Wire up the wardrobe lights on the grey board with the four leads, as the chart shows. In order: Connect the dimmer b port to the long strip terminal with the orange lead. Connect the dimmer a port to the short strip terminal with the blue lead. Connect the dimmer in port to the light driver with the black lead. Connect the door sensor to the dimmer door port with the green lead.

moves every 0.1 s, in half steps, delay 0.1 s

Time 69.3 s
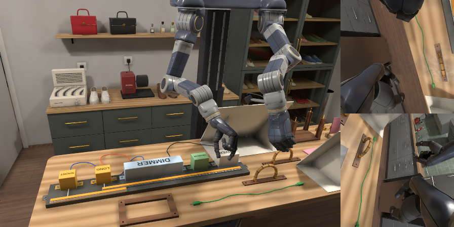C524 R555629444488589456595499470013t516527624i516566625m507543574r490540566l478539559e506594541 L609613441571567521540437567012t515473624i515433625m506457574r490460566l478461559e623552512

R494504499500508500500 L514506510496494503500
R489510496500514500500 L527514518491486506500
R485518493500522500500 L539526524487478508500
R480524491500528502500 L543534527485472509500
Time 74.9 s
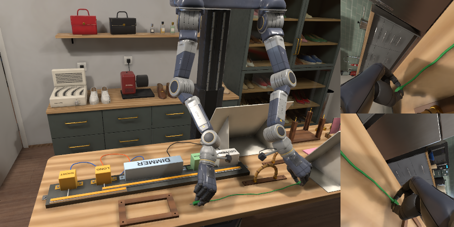C524 R534672433456589487527499404000t515536623i517558625m507544565r490541557l479540552e517592529 L643671463540589521459497591001t516465624i516443624m507455563r490457556l478458551e639584540

R498450513500486500500t501505499i501495498r500501499 L490414510504516501500i501504499e542506531
R496444515500482500500r500502499l500501500 L483402509504520501500t501494498i501507498e536506532
R493442519500476502500 L477398510504524501500t501492498i501509498e527504526
R490444522500474502500t501508498i501493498 L469400511506526501500t500490497i501511496e523500516
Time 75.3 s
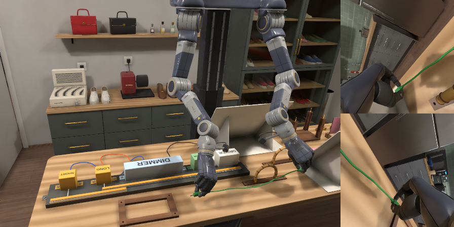C524 R533661435458589483536499407002t515535624i517558625m507545563r490542556l478541551e515595537 L640652464542589517470496595002t516465623i516442625m507455563r490457556l478458551e648586548

R488446524502472500500t501509497i501491497 L464402512506530499500t501488496i502512495
R489446528502470502500t501511496i501489496 L460404513506532499500t501487496i503513495
R487448531500468502500t501512496i501487495 L454410514508532501500i502513495
R486452535502466502500t501513496i502486495 L450416515508534501500t501486496
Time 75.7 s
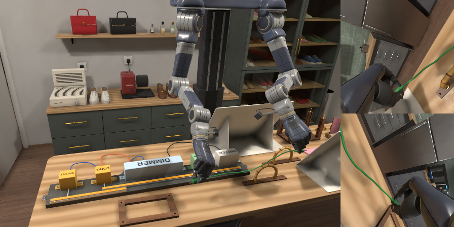C524 R531649439462589475555500417001t515536624i516558625m507545563r490543556l478542551e515596548 L632631466545589511492492599001t516465623i517443624m507455563r490457556l478458551e652586551

R486456537502464502500t502514495i503485494 L446422515508536499500i502514495e512482474
R484460537502464502500t502515495 L442430518508534499500e509478468
R482466540502466502500 L438438519508534499500e502478467
R481470542500466502500 L434446519506536499500e498480466
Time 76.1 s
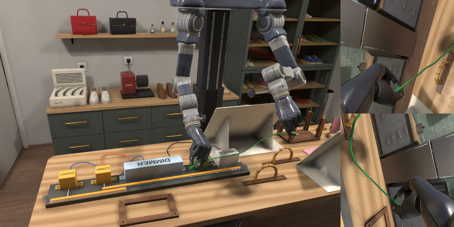C524 R528639447469589466575501434000t515536624i517558625m507545563r490543556l478542551e519597556 L621613468547588504518486597001t516465624i517443625m507455563r490457556l478458551e654583546

R479476546500466502500 L430454520506534499500t501489496i501512495
R480482548502466502500 L429464522508532497500t501491497i501511496
R483488543502472502500 L436476519506528497500t500496499i500506498
R486494535502480502500 L450488515504522499500i501505498
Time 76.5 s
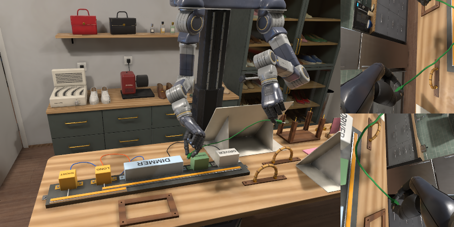C524 R525633456478589459590502456000t515536624i517558625m507545563r490543556l478542551e524597560 L605603472549587495543481588001t516465624i516443625m507455563r490457556l478458551e652579539

R491498520502490502500 L473494509
Rt501512496i501487496
Rt501507498i500493498l500500499 Lt500493498i500506498l501501501
Rt501505499i500494498 Lr500500501
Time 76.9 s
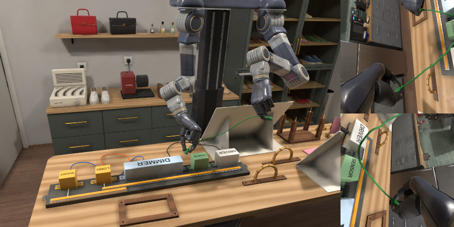C524 R523632460481589458593503464001t515536624i517558625m507545563r490543556l478542551e526597560 L598601474549587492551479583002t516466624i516443625m507455563r490457556l478458551e650577536

Rl501500500 L501500504
R501500504
hold
L501500504
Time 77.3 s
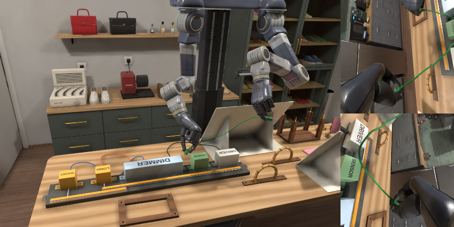C524 R523633460481589458593503464002t515534624i516558625m507545563r490543556l478542551e526597560 L598601474548587492551479583002t516466624i516442625m507455563r490457557l478459552e650577536

hold
hold
hold
B498498500
B491491499
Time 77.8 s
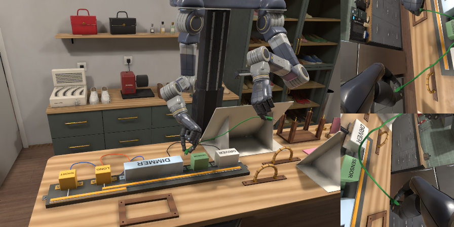C524 R523633460481589458593503464002t515534624i516558625m507545563r490543556l479542551e526597560 L598602474548587492551479583002t516466624i516442625m507455563r490457557l478459552e650578536

B480482497
B471473496
B464466495
B459462494
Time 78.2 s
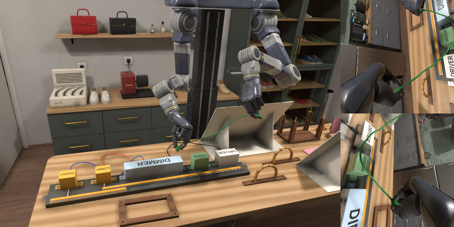C524 R511633467480589458593503463002t515534624i516558625m507545563r490543556l479542551e518597567 L587602481548587492552479583002t516466624i516442625m507455563r490457557l478459552e641578541

R496500501500498498500 B456460493
B457460494
R504500499 B460463495
B466468495
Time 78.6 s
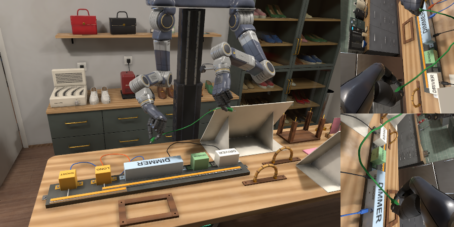C524 R486633483481589458592502462002t515534624i516558625m507545563r490543556l479542551e495597581 L562601495548587491553479582002t516466624i516442625m507455563r490457557l478459552e618578554

B474475496
B483484497
B492493499
hold
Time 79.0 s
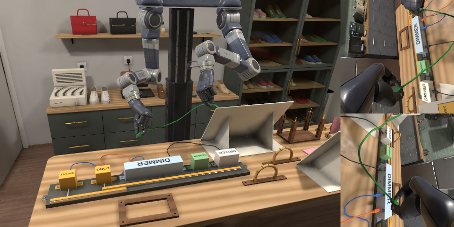C524 R472633492481589459592502461002t515534624i516558625m507545563r490543556l479542551e480597591 L548601503548587490554479581002t516466624i516442625m507455563r490457557l478459552e604578562

hold
hold
Rt500507498m500500501r500500501l500500501
hold
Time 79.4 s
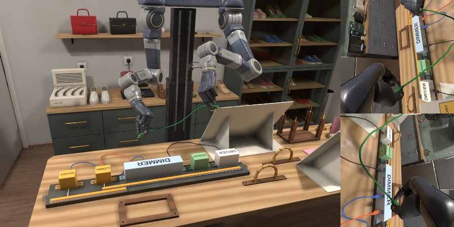C524 R474633491480589459592503461002t515534624i516558625m507545563r490543556l478542551e480597591 L550602502548587491554479581002t516466624i516442625m507455563r490457557l478459552e603578563

hold
hold
hold
hold
